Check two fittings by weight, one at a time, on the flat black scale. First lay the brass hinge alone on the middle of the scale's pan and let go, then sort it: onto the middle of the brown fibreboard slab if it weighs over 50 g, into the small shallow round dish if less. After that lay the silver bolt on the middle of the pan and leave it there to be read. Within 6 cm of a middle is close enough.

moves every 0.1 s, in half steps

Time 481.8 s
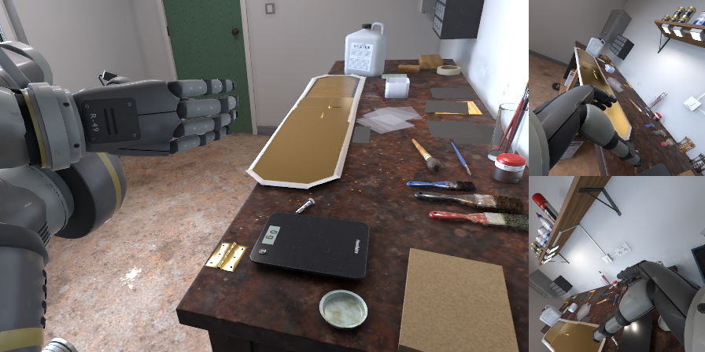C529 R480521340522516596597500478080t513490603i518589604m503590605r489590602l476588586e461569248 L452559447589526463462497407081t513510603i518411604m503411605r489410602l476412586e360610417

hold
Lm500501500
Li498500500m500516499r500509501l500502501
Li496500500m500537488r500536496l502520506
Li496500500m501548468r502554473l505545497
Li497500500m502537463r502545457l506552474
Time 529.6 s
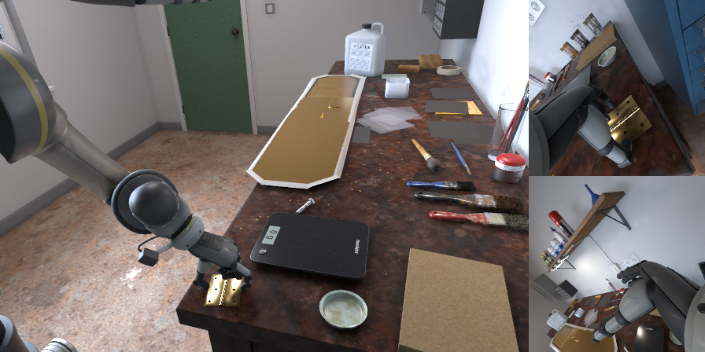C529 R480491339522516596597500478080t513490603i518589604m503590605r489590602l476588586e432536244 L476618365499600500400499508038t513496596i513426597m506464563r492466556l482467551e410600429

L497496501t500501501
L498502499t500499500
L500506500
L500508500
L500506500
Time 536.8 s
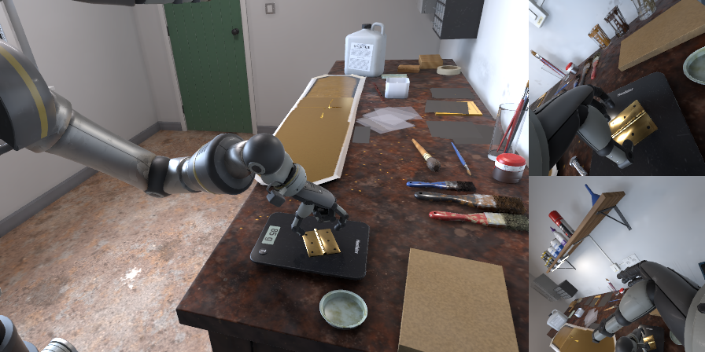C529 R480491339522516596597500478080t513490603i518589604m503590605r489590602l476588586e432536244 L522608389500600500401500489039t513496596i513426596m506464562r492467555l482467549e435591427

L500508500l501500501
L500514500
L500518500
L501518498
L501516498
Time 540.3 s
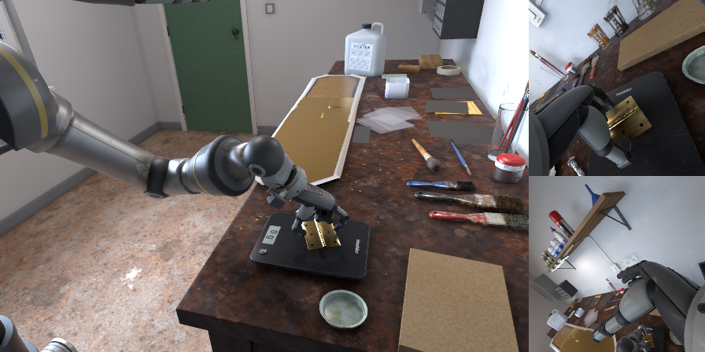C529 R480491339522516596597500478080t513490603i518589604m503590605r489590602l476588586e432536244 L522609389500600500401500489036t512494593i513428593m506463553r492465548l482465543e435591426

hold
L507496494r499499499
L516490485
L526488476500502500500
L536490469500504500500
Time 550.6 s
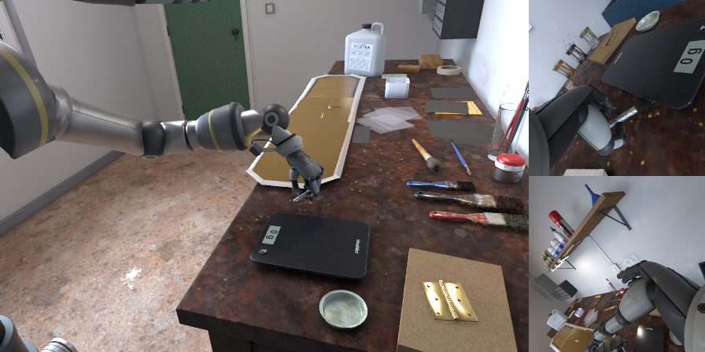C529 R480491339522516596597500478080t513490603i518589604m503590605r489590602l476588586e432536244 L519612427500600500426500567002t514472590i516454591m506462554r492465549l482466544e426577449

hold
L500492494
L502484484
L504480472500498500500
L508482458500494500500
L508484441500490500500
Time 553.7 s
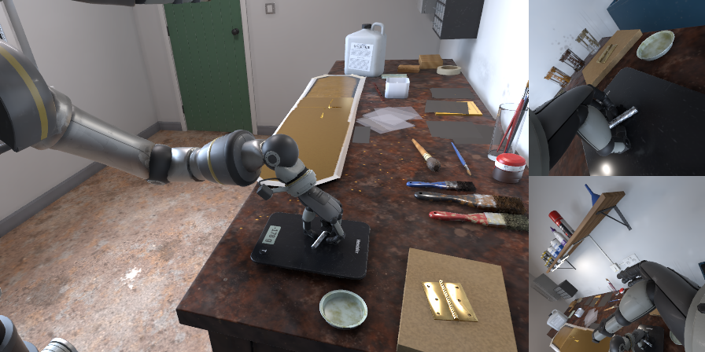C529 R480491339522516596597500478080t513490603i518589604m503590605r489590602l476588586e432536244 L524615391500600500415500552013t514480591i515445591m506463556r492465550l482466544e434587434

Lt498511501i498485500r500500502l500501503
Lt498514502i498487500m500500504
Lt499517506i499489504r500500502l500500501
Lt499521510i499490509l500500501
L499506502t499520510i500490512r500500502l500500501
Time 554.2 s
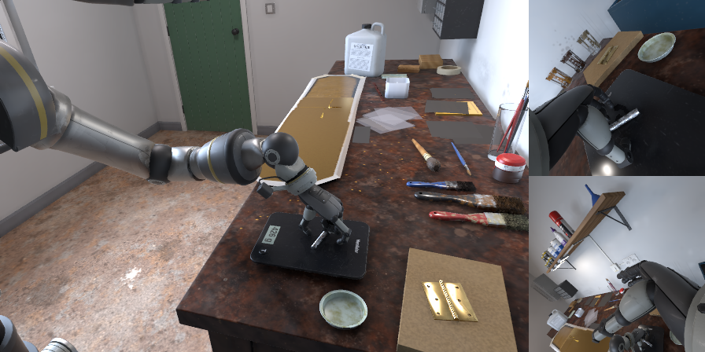C529 R480491339522516596597500478080t513490603i518589604m503590605r489590602l476588586e432536244 L524613390501600499415501552037t512495596i512426596m506463562r492465553l482467548e435586434

L497514503501500503500t499516507i500494509l500500501
Lt503511502r500500502l501500501
Lt503505499r500501502l501500502
Lt502495500
Lt501493502i500506501r500501500
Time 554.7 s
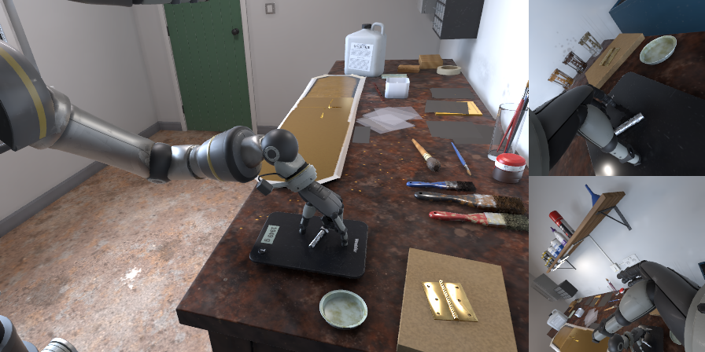C529 R479491339522516596597500478080t513490603i518589604m503590605r489590602l476588586e432536244 L524612391501600499415501552056t512509603i512418604m506463562r492466555l482467550e435586434

Lt501488503i501510502m500500497r500500497l500500498
hold
Lt501488502i501510501
L497522501m500500497r500500498l501500498
L497520501
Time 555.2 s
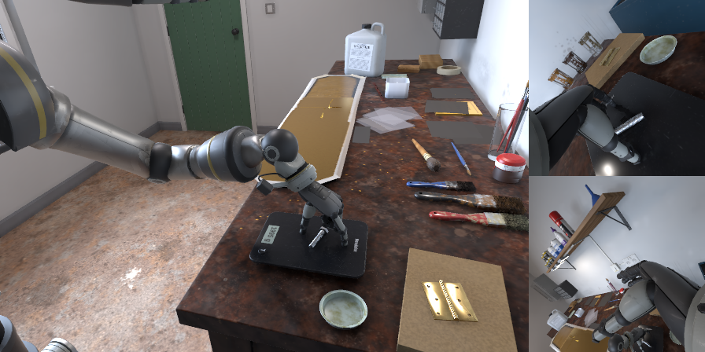C529 R479491339522516596597500478080t513490603i518589604m503590605r489590602l476588586e432536244 L524612391501600500415501552054t512508604i512418604m506463559r492466552l482467548e435586434

L497510503m500500497r500500498l500500498
L497500503
L500482506m500500498r500500498l500500498
L502462511497496501500m500499498l500499499
L502452518490488505500t500504498i500493499m500500505r500500503l500500502
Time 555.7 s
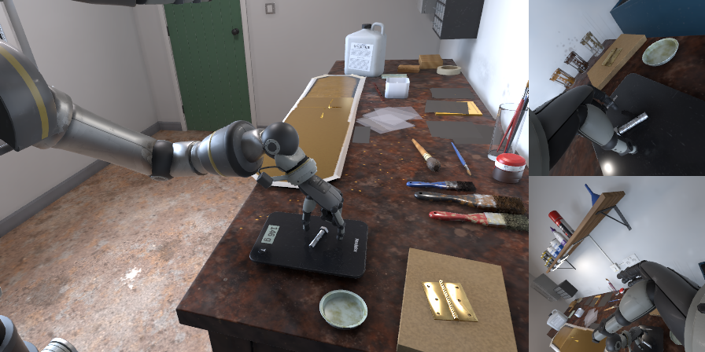C529 R480491339522516596597500478080t513490603i518589604m503590605r489590602l476588586e432536244 L524608392500600499414500551039t513497606i513427605m506463555r492466550l482467545e436584435

L503454520481480510500t500505498m500500505
L504460523479476511500m500500505l500501503
L504464523479476509500m500500504
L502468522477476509500r500500502l500500501
L502468522478476507500l500500501
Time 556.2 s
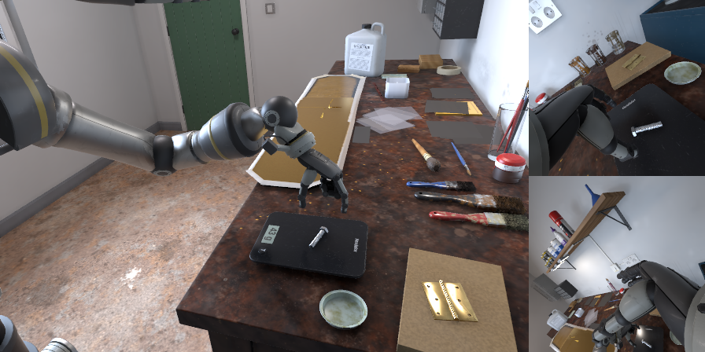C529 R480491339522516596597500478080t513490603i518589604m503590605r489590602l476588586e432536244 L524597397494598479405501532048t513502604i513420604m506463562r492467554l482468548e436582437

L502472522478476507500
L501474524476476506500l500500501
L501474524475476503500
L501474524478474502500
L501476524478474502500
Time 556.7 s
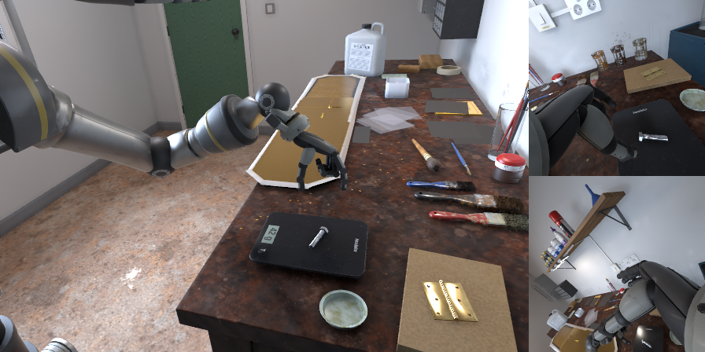C529 R480491339522516596597500478080t513490603i518589604m503590605r489590602l476588586e432536244 L525589403497590457400501509048t513502604i513420604m506463563r492467555l482468550e433584438

L501476524476476501500
L501476526475476499500
L500476528477476498500
L502476529477476498500
L501478530475476497500
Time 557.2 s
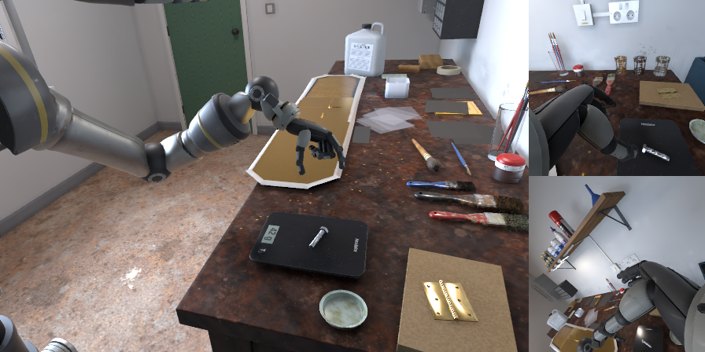C529 R480491339522516596597500478080t513490603i518589604m503590605r489590602l476588586e432536244 L526582410510578439401501486048t513502604i513420604m506463563r492467555l482468550e430587437

L501478532476476495500
L500480534479476494500
L501484532483480494500
L503488527487486495500
L502494516493492497500
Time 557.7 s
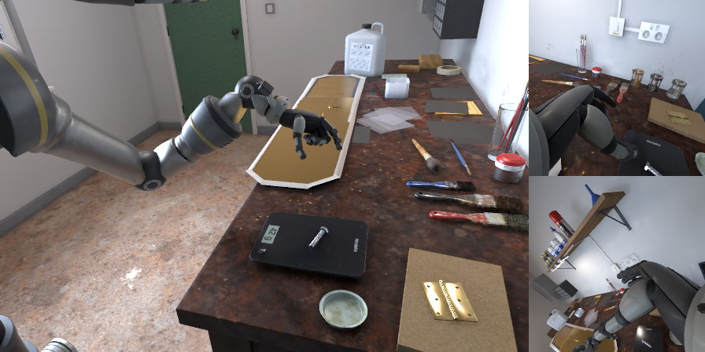C529 R480491339522516596597500478080t513490603i518589604m503590605r489590602l476588586e432536244 L526576418527565429406502467048t513502604i513420604m506463563r492467555l482468550e426591435

hold
L500500500
hold
hold
hold
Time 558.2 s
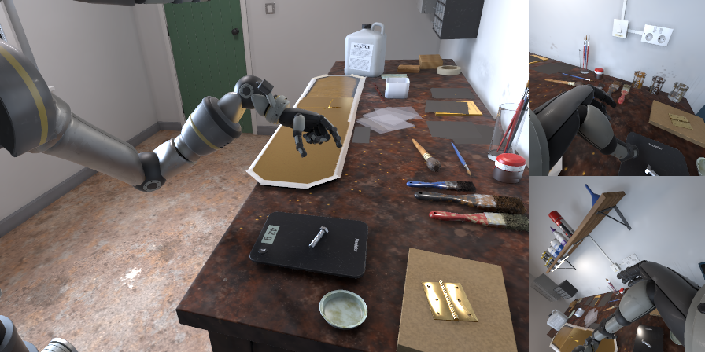C529 R480491339522516596597500478080t513490603i518589604m503590605r489590602l476588586e432536244 L526576419528564429406502465048t513502604i513420604m506463563r492467555l482468550e426591434

hold
hold
hold
hold
hold
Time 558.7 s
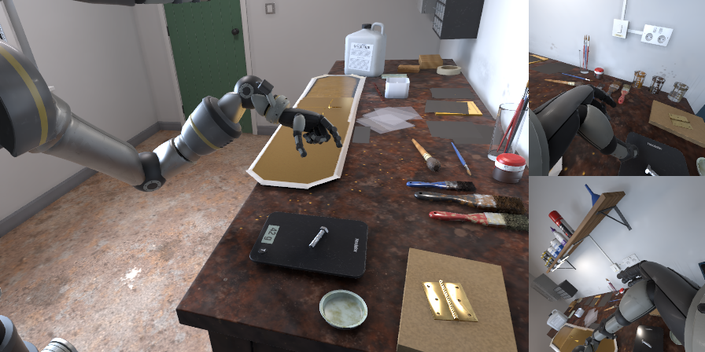C529 R480491339522516596597500478080t513490603i518589604m503590605r489590602l476588586e432536244 L526576419528564429406502465048t513502604i513420604m506463563r492467555l482468550e426591435

done
